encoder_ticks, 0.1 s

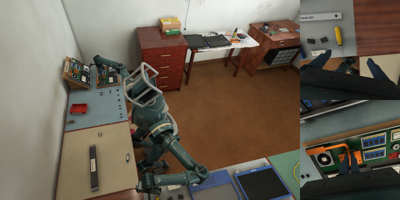R joints 96 96 -96 40 -90 89 -42, 186 -801 49, 0 0 -100, -26 -97 0, 7. L joints 96 105 -77 122 -81 107 -105, 265 459 142, -1 0 -100, 83 -56 -1, 110. Torso joints 248. Base. Camera 371 685 1228, -30 -59 -75, -89 46 0
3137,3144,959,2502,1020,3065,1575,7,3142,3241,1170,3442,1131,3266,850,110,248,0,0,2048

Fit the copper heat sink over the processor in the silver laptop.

3135,3141,953,2497,1026,3060,1574,0,3142,3241,1170,3442,1131,3266,850,110,248,0,0,2048
